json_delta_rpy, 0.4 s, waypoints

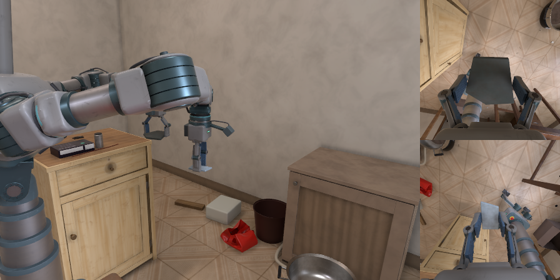R 501 -190 906, -1 0 -100, -77 -64 0, 35. L 502 191 912, 0 -1 -100, 58 -82 1, 89. Base. Camera 100 -928 1234, 49 82 -28, 86 -51 1

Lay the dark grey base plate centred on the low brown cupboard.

{"right": {"position": {"x": -0.3, "y": -1.4, "z": -0.1}, "rotation": {"roll": 0.1, "pitch": 0.1, "yaw": 0.0}, "grip": 0.33}, "left": {"position": {"x": -0.4, "y": -1.4, "z": 0.7}, "rotation": {"roll": 0.1, "pitch": 0.0, "yaw": 0.0}, "grip": 0.90}, "base": {"forward": 123.5, "left": 3.6, "turn_left": -7.0}}
